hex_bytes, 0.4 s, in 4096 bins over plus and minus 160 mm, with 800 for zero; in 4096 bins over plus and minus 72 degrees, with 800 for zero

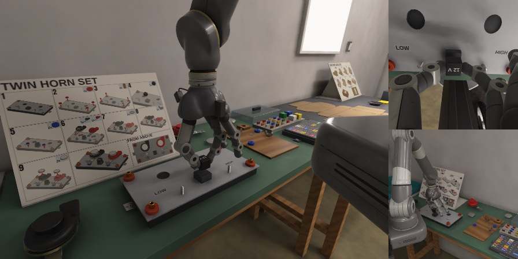R 22 238 433, 2 100 1, 81 -2 59, 22, tips 0 -23 176, 30 101 174, 0 22 178, -30 95 176. Camera 327, 0 36 93, 100 0 0

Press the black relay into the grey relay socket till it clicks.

8087F3870800800800F3C800800800800800800800800800800800800
